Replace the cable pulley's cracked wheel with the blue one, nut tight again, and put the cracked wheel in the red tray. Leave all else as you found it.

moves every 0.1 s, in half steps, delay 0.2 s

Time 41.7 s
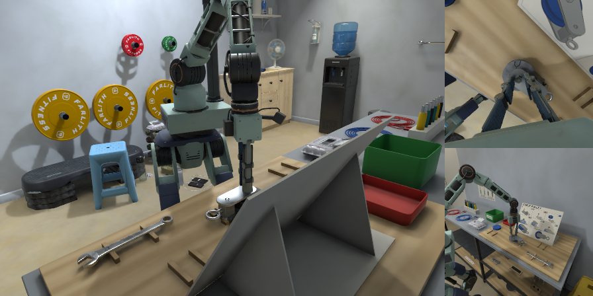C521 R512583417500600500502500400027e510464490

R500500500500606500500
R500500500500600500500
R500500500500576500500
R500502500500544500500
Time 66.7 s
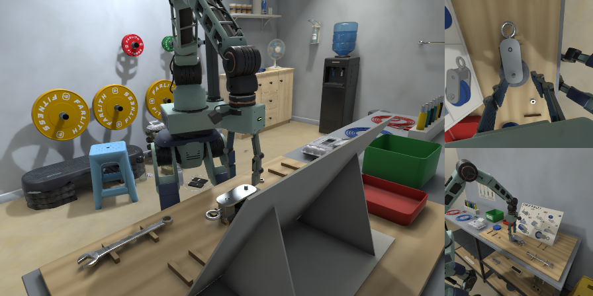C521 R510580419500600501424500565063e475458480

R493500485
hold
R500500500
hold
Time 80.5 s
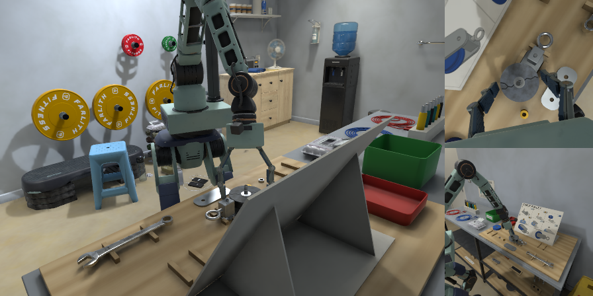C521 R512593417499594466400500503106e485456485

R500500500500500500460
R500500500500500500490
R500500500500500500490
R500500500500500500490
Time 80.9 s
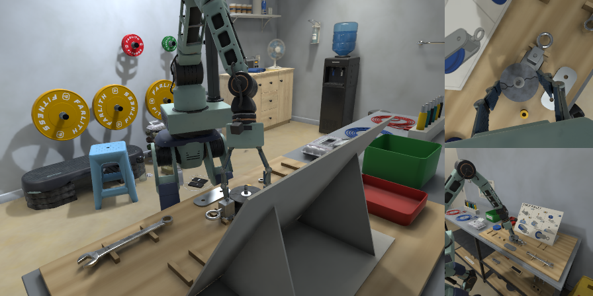C521 R512593417499594466400500503089e485456485

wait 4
R500492500
R500482500
R500468500
R500456500
R500448500
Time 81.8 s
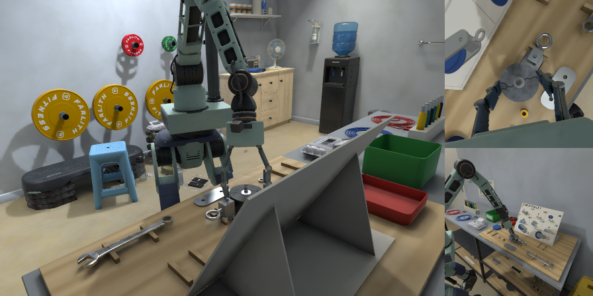C521 R512591417499594466400500503089e484455486

R502442501
R506444502
R516450502
R538466505500502500500
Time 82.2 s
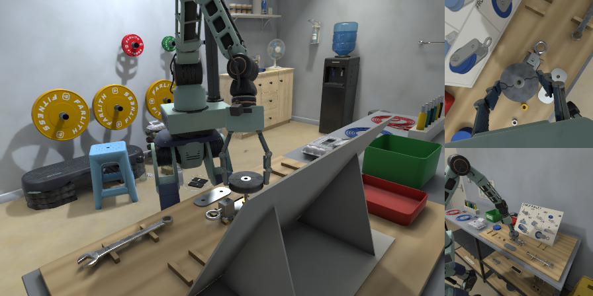C521 R513580418499594466400500503089e479450491

R560480509500504500500
R582494512500506500500
R594502513500506500500
R599506513500506500500
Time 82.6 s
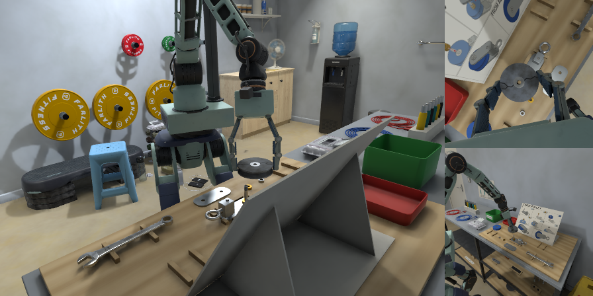C521 R520572419499594466400500505089e480448494

R601506514498506499500
R599506513498506499500
R599508510500506497500
R601512504501506498500
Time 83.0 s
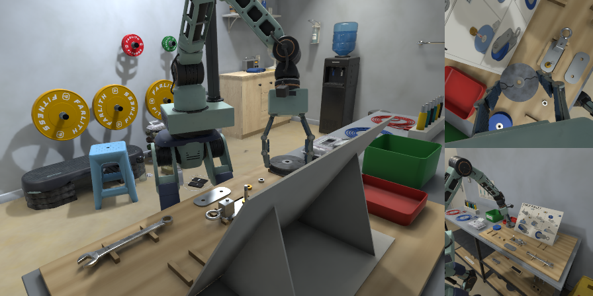C521 R542573422496594466401500510089e492453492

R598514494500506500500
R596516483498506499500
R595518477497506498500
R595520475498506499500
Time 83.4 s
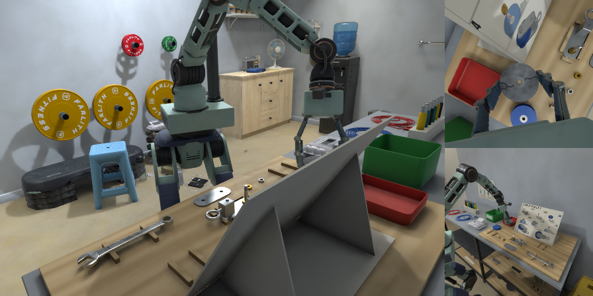C521 R564576423494594467401499515089e506463487

R596520473498506499500
R589520476500506497500
R577516479498504496500
R556510484497502498500
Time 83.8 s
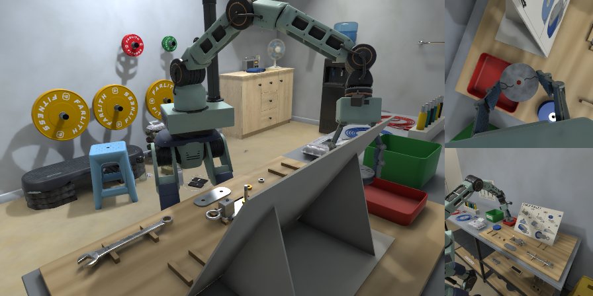C521 R585580418492594468402499520089e521481483

R533504489497502498500
R515500493
R504498498
R500498500500500500500
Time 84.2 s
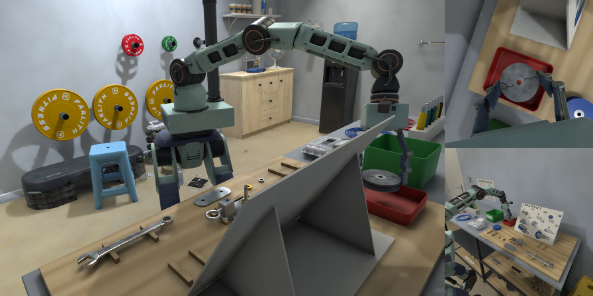C521 R598583416492594467403500523089e530497483

R500498500
hold
hold
R500502497
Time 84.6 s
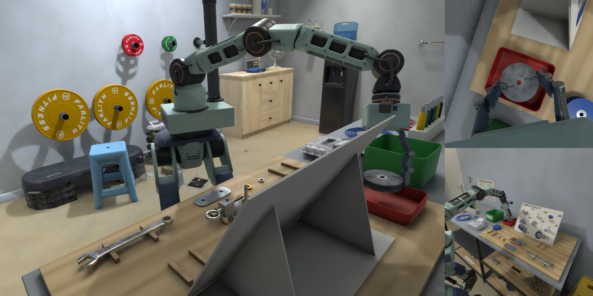C521 R599583415493594467403501523089e531497483

R497508493
R494518488
R495526486
R495534489
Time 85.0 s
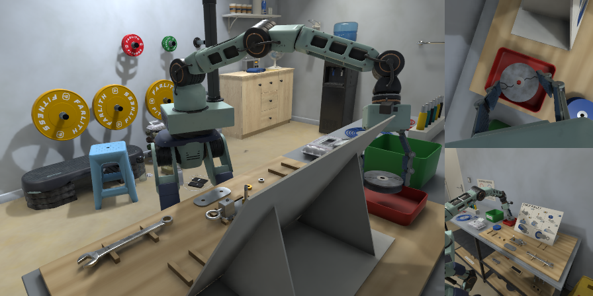C521 R598584414493594467403501523089e531498483

R497536493
R498532496
R498522499
R499512502
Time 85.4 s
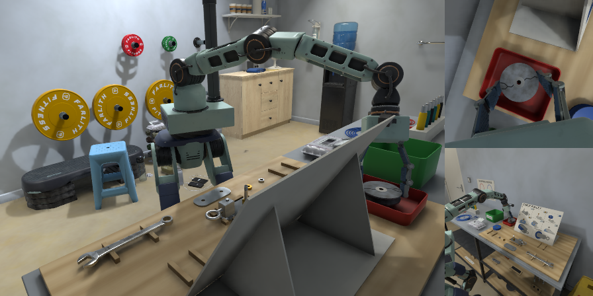C521 R598591412493594467403500523089e531503481

R500506500500500500511
hold
hold
hold
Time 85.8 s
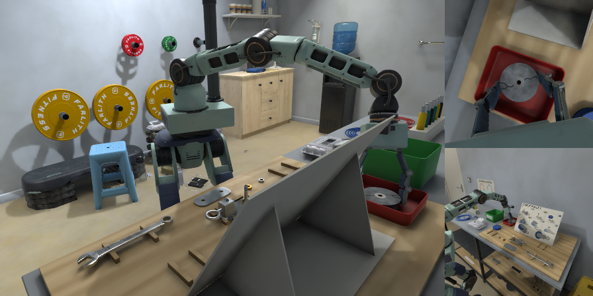C521 R597595412493594467403501523089e532505481

hold
hold
hold
hold
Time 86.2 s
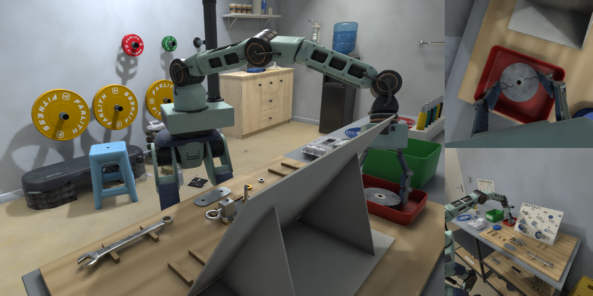C521 R597595412493594467403501523096e532505481

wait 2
R500492500
R500480500
R499464502
R495454506502498501500
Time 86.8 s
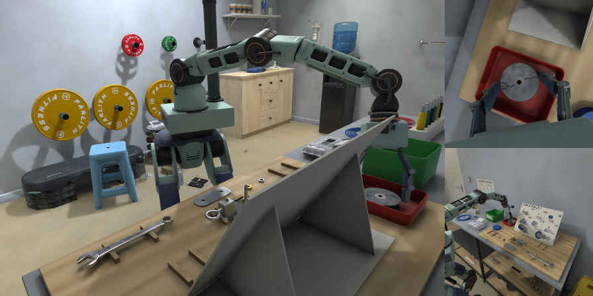C521 R598594412493594467403501523100e532504481

R488452521502492501500
R479456539500486500500
R467470560500478500500
R457486577502472501503
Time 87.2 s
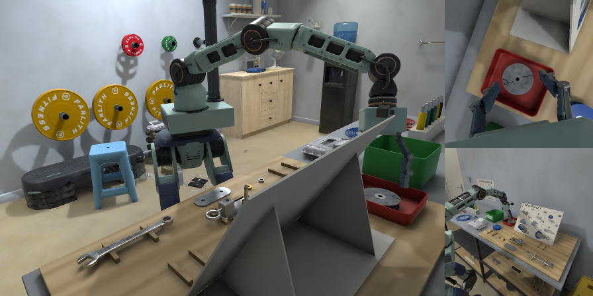C521 R596584415494594467402500519100e529496482

R450500587503470502500
R449508591502468501504
R448516593502466501500
R449520591502468501500
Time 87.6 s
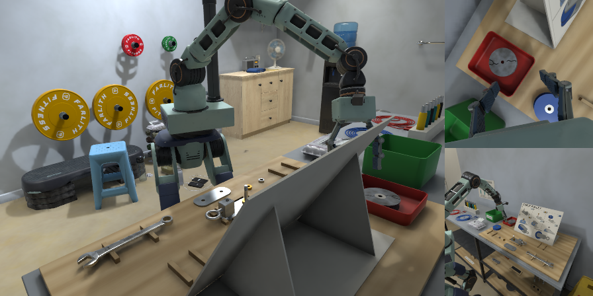C521 R586581432501594466400500498105e518473487

R453524582502472501500
R459524571502476501500
R470520552500482503500
R481512533500488503500
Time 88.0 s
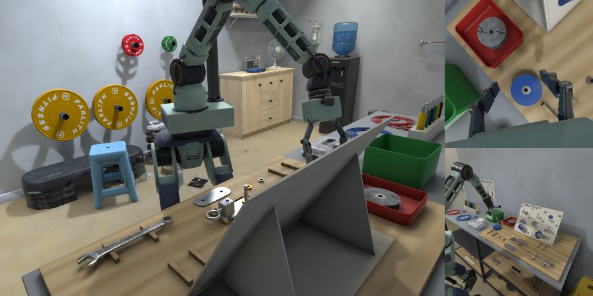C521 R574586450510594467403501474105e510459496

R491506516
hold
hold
hold
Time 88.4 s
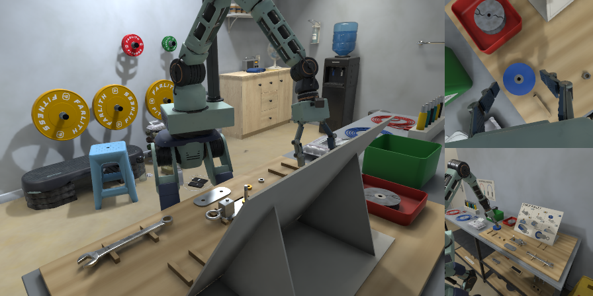C521 R571588457511594467406500467105e508456499

R502508497
R504516495
R504524495
R504528495
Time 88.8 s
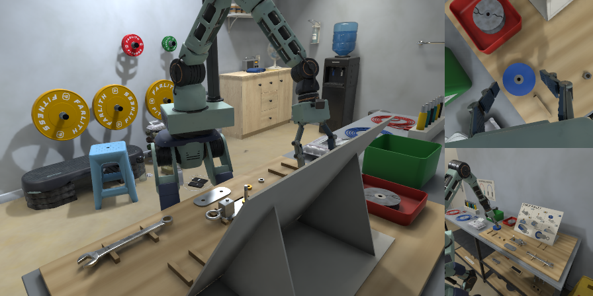C521 R571589456511594468406500467105e508457499

R504526495
R502520497
R500512500
R500506500
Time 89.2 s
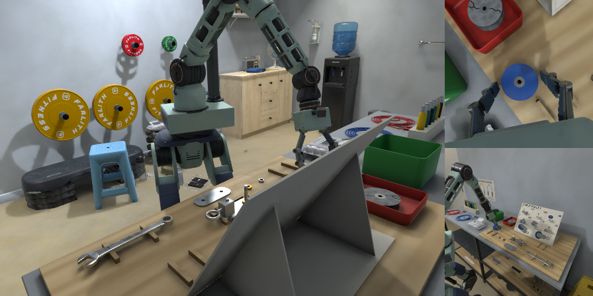C521 R572595455511594468405500467105e512460497

hold
hold
R500500500500500500460
R500500500500500500460
R500500500500500500460
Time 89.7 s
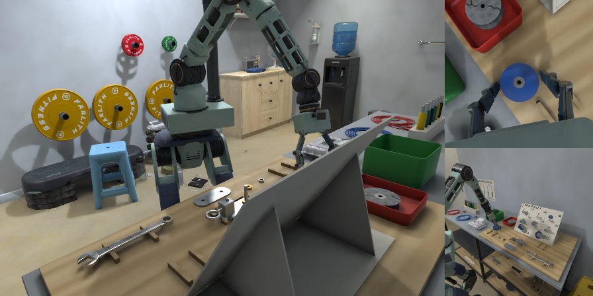C521 R572596455511594468405500467105e513461497

R500500500500500500460
R500500500500500500490
R500500500500500500490
R500500500500500500490
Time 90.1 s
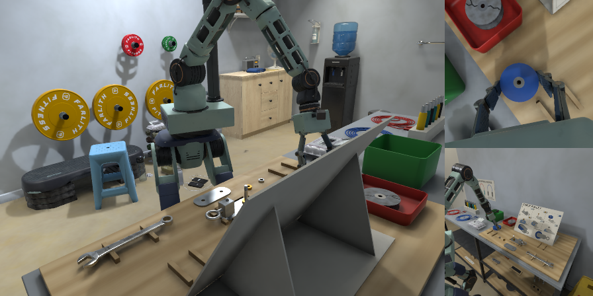C521 R572596455511594468405500467089e513461497

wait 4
R498492499
R492482494
R474470484500504500500
R454460474500508500500
R436456462501512498500
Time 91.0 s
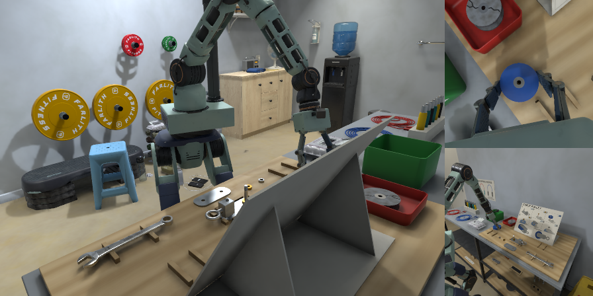C521 R571594455511594468405500467089e512460497

R422460451503514500500
R411466446502514501500
R411470446500516500500
R411472446499516502500
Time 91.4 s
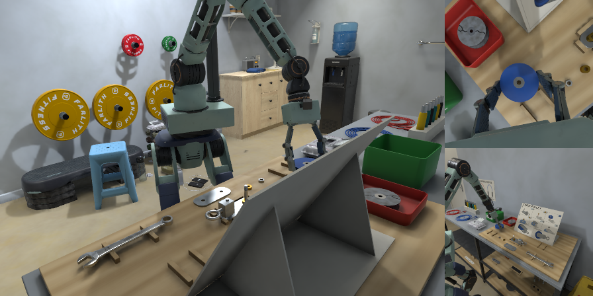C521 R558585446509594467403501475089e500454497

R409476444500516503500
R406482442499516502500
R409486442500516500500
R409494444500516500500
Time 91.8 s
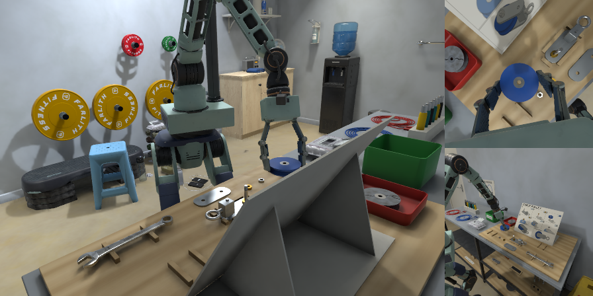C521 R538580434505594467401500487089e488450496

R416500449499516502500
R433506459499512502500
R454510472499508502500
R474510484
